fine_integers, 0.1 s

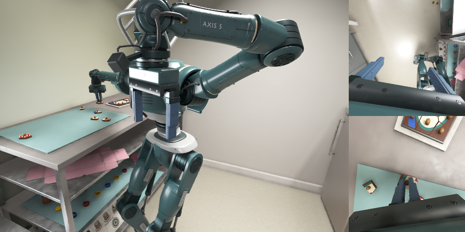R 3 -783 941, -13 -16 -98, -77 63 0, 11. L 319 375 1179, 0 0 -100, 0 -100 0, 110. Base. Camera 551 706 1335, -63 -71 -32, -75 66 3
326,-78334,94071,12665,-26692,1274,1070,31880,37537,117916,31410,30,-6,11000,0,0,0

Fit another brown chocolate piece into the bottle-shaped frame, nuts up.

280,-78368,94045,12673,-26708,1277,854,31809,37508,117959,31420,27,23,11000,-4737,-2348,-5
